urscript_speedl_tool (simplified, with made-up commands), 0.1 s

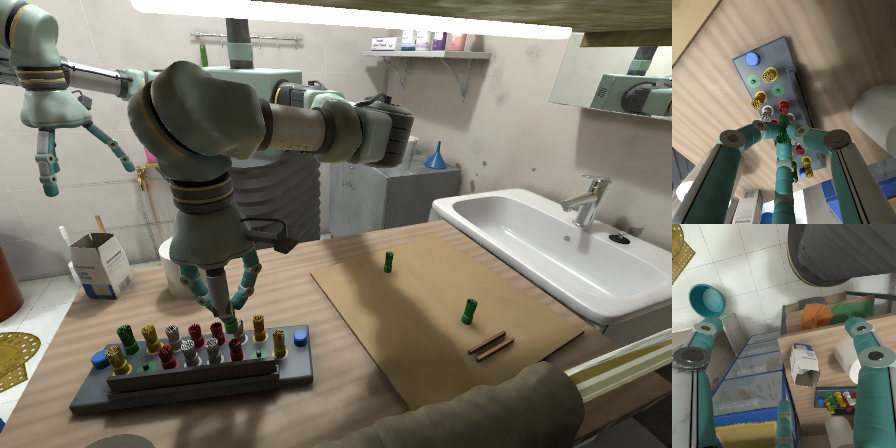R -491 212 567, 0 100 0, 92 0 -38, 142, tips 0 -82 147, 71 41 147, -71 41 147. L -135 291 299, 0 100 1, 31 0 -95, 9, tips 0 12 146, 12 -7 146, -11 -6 146. Base. Camera 413, 1 48 88, 100 -3 0

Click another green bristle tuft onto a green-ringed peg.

right: speedl(in_tool([0.000, 0.000, 0.000, 0.00, 0.00, 0.00]), a=5)
right: rq_move(0)
right: set_thumb([0.000, 0.000, 0.000])
right: set_index([0.000, 0.000, 0.000])
right: set_middle([0.000, 0.000, 0.000])
left: speedl(in_tool([-0.232, -0.019, 0.002, -0.01, -0.03, 0.41]), a=5)
left: rq_move(222)
left: set_thumb([0.000, 0.000, 0.000])
left: set_index([0.000, 0.000, 0.000])
left: set_middle([0.000, 0.000, 0.000])
set_base([0.000, 0.000, 0.00])
